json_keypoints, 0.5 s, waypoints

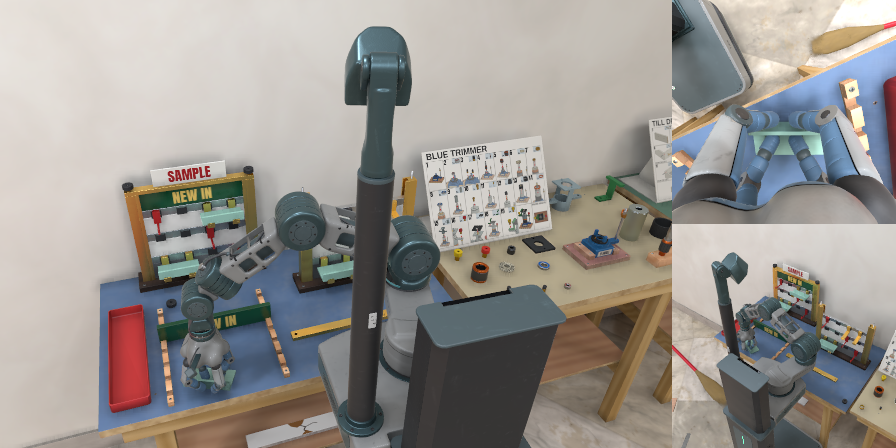R 263 433 27, 0 0 -100, 92 39 0, 26, tips 0 -22 157, 22 0 158, 0 22 157, -22 0 157. Base. Camera -700 415 1096, 80 -24 -55, -28 -96 2
{"arm": {"points": [263.0, 432.6, 147.4, 242.1, 424.0, 27.4, 284.2, 442.0, 27.5], "thumb": [0.0, -22.3, 157.5], "index": [22.0, 0.0, 157.6], "middle": [0.0, 22.4, 157.4], "ring": [-22.0, 0.0, 157.5]}, "base": [0.0, 0.0, 0.000]}

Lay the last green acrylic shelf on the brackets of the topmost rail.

{"arm": {"points": [263.6, 431.9, 146.8, 247.9, 425.6, 26.8, 279.6, 439.1, 26.8], "thumb": [0.0, -15.4, 157.6], "index": [15.3, 0.0, 157.7], "middle": [0.0, 16.0, 157.4], "ring": [-15.4, 0.0, 157.6]}}
